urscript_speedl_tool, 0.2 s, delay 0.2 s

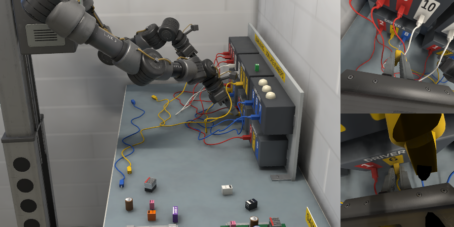R 235 757 1708, 59 81 2, 2 1 -100, 13. L 117 631 1912, 63 76 15, 23 0 -97, 13. Base. Camera 813, -1 41 91, 100 2 0

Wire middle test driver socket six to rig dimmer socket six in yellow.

speedl(in_tool([0.000, 0.000, 0.000, 0.01, 0.03, 0.00]), a=5) # right
rq_move(255) # right
speedl(in_tool([0.008, 0.004, 0.024, 0.00, -0.02, 0.00]), a=5) # left
rq_move(255) # left
set_base([0.000, 0.000, 0.00])
